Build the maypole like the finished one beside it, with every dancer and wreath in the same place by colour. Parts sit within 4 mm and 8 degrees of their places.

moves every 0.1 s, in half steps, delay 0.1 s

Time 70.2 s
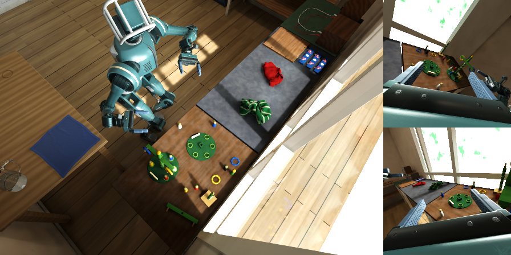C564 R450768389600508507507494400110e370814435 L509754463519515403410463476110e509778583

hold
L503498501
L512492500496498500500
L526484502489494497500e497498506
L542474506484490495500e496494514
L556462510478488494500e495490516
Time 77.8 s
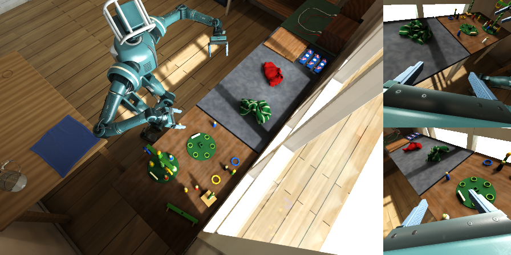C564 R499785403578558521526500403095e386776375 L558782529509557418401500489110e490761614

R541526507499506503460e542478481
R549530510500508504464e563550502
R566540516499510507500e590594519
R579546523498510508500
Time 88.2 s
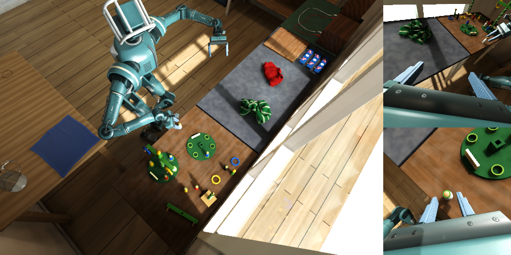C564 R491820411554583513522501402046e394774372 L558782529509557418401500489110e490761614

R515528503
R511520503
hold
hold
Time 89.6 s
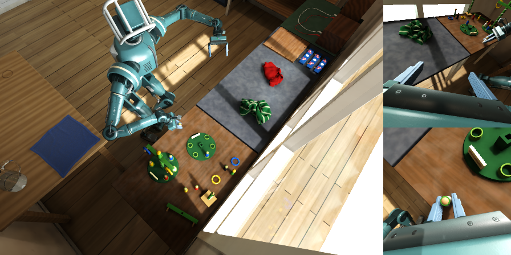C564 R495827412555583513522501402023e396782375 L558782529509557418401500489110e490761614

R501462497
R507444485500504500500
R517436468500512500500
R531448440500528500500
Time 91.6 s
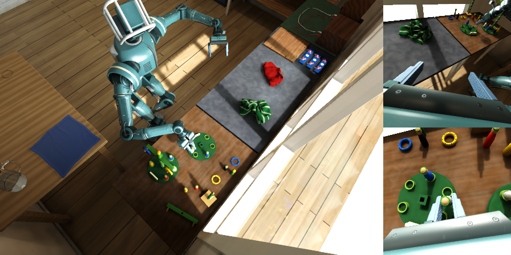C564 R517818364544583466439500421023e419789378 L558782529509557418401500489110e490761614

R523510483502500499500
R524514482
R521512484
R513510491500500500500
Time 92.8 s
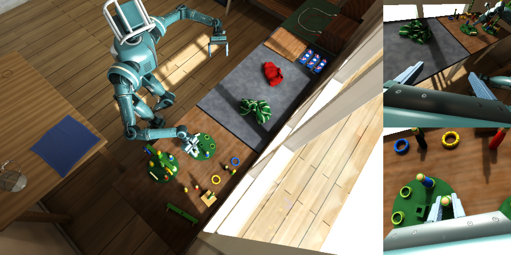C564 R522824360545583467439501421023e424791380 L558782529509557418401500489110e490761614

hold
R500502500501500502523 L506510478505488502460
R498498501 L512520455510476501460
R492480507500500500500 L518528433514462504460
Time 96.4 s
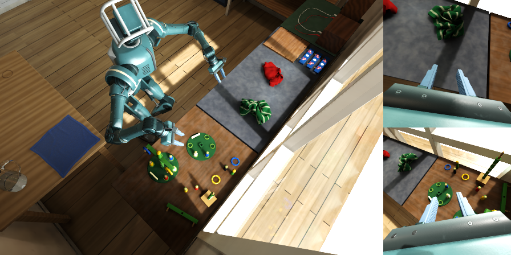C564 R499752354567574501502500400046e409762361 L565797487550577460437500422046e510768580

B499474500
B499480500
B499489500
B502496497
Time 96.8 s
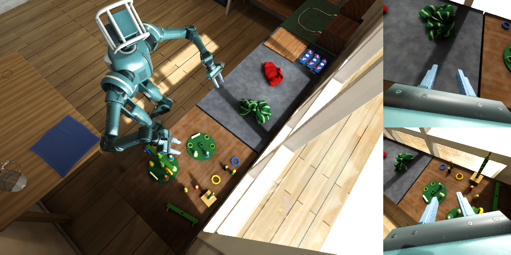C564 R496752344567574502502500400046e405762351 L561797477550577460437501422046e507768569

B509494484
B518486466
B527477450
B532473441
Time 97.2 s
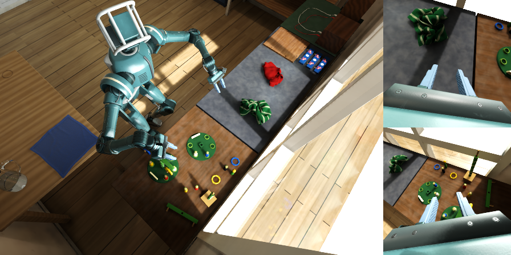C564 R491751337567574498497500400046e401762346 L563797467548577457434500425046e513768560

B532473441
B528476447
B521481459
B511490477
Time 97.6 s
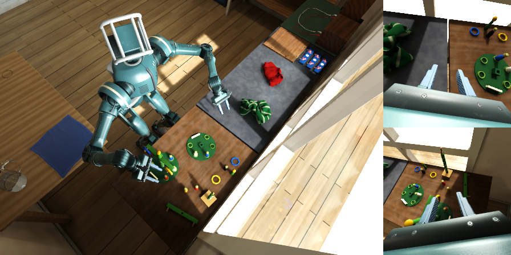C564 R474752308566574487480500402046e386762335 L567797424540577450422500438046e533768525

B506496489
B511496483
B522490466
B532485449
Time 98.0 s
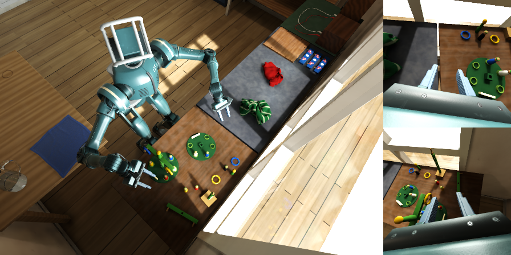C564 R465751299564574482473500404046e381762332 L566797408536577447417500444046e539767513

B538482440
B538482440
B533484449
B525489462
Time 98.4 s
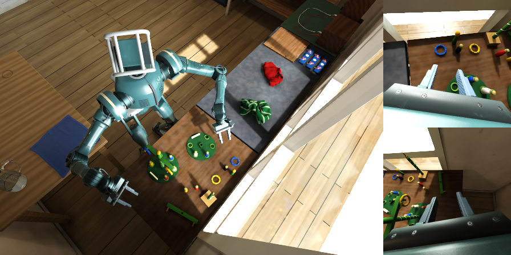C564 R445752278560574471457500410046e368762326 L564797368526577442409500459046e554768478

B512495481
hold
hold
hold
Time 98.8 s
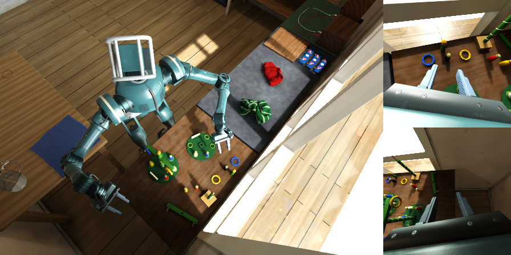C564 R438752273559574468452500412046e362762324 L561797357523577441407500464046e559768462

hold
L500500500
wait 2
L503518485500494500500
L505538472500486500500
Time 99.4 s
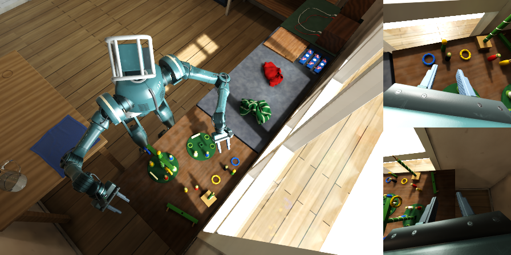C564 R438752273559574468452500412046e362762324 L561797357523577440407500464046e559768463

L507550462500480500500
L508550461499478498500
L506546465499482498500
L505534472500488500500
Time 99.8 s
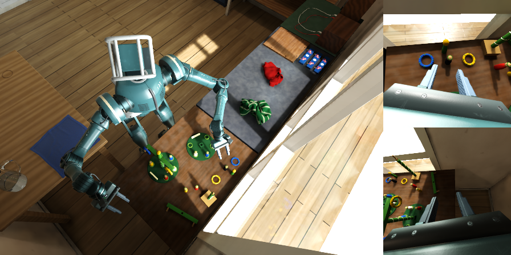C564 R438752273559574468452500412046e362762324 L563807349531577444413500452046e557773454

L503520485500492500500
hold
hold
hold
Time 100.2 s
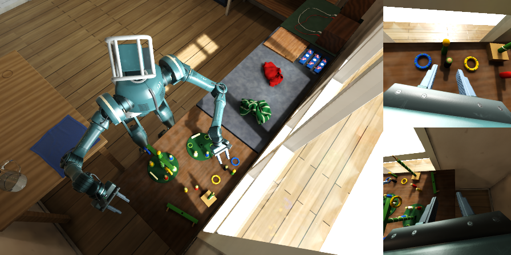C564 R438752273559574468452500412046e362762324 L564812345535577446416500446046e555775449

hold
L506516490
L513534477
L516544471498500501500
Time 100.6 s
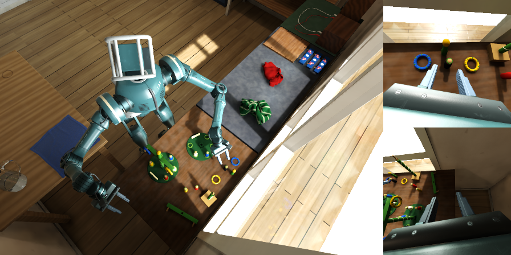C564 R438752273559574468452500412046e362762324 L564814344535577446416500446046e554775449

L515542469
L513538474
L511532478
L507524485498502501500
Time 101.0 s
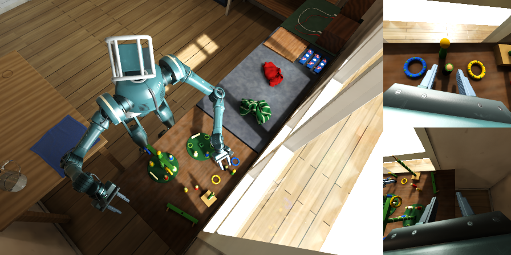C564 R438752273559574468452500412046e362762324 L567822338534577446416499446046e551779444

L506518490
L503508494
L501502497
hold
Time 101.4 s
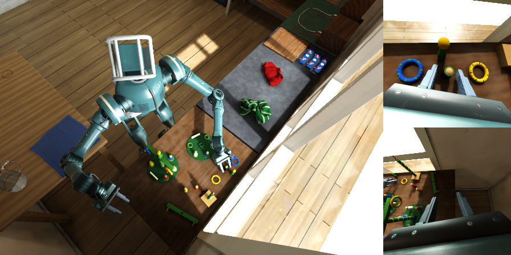C564 R438752273559574468452500412046e362762324 L569826336533576445415498447046e550780441

hold
L500500500500500500460
L500500500500500500460
L500500500500500500460
L500500500500500500464
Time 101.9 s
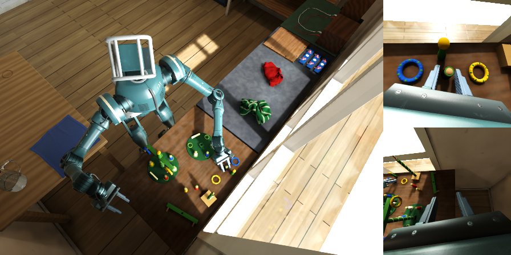C564 R438752273559574468452500412046e362762324 L569826336534576445415498447031e550780441

hold
hold
L500490500
L500472500
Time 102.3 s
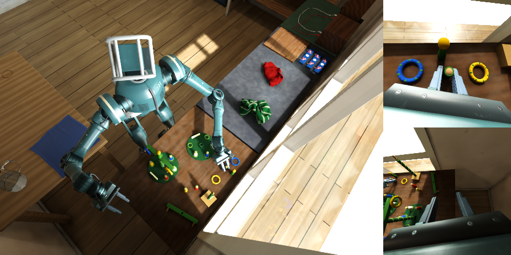C564 R438752273559574468452500412046e362762324 L569826336533576445415498447022e550780441

L497452506
L488436520500502500500
L477440542500504500500
L467460568502506499500
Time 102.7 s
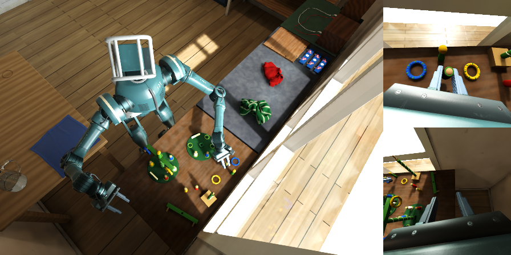C564 R438752273559574468452500412046e362762324 L567815339533576444415499447022e552777443

L457478583503510501500e524488581
L454488587501512502500e518490583
L453492589501512502500e512492585
L453494589502512499500e509486584
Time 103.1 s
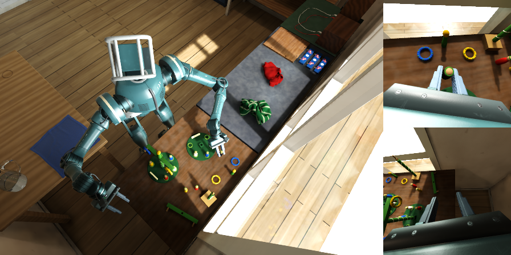C564 R438752273559574468452500412046e362762324 L558810357529576442411499454022e557774459

L456494586502510499500
L460498577501508502500
L467508564501508502500
L474524548
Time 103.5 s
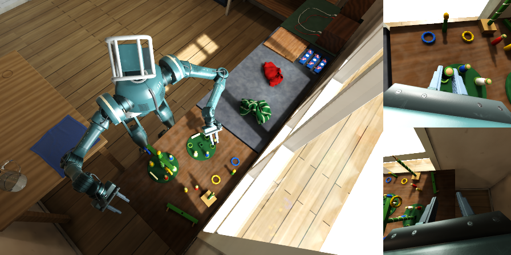C564 R438752273559574468452500412046e362762324 L549808374526576441408500460022e558771477

L484534529
L495536512500502500500
L499528503
L500512500
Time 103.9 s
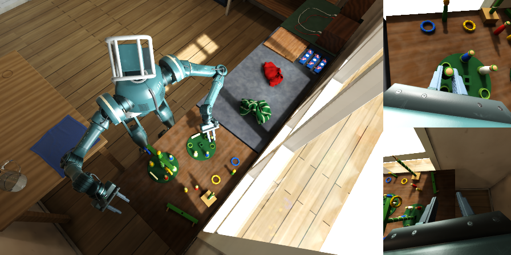C564 R438752273559574468452500412046e362762324 L546815380524577440407500462022e556772484

hold
hold
L507510487
L511518474
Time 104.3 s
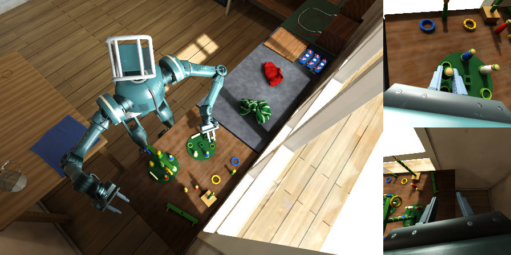C564 R438752273559574468452500412046e362762324 L546816379524576440407500462022e556773484

L511518471
L511512474498500501500
L507510485
L503510494
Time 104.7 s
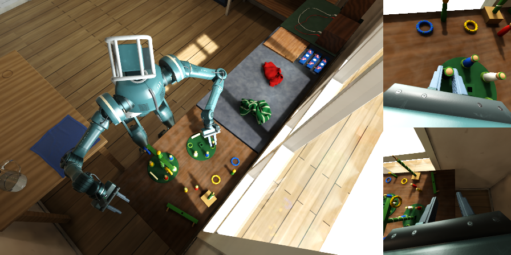C564 R438752273559574468452500412046e362762324 L549820374524576440407499462022e556776479

L499508498
L500508500
L500510500
L500512500
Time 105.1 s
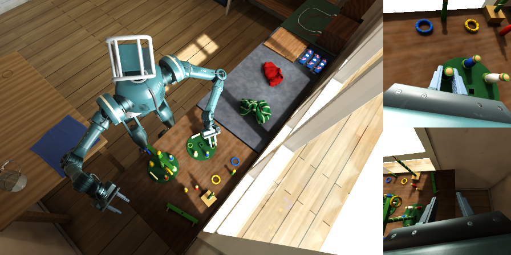C564 R438752273559574468452500412046e362762324 L549822373524576440407499462022e556777479

L500512500
L500510500
L500506500
hold
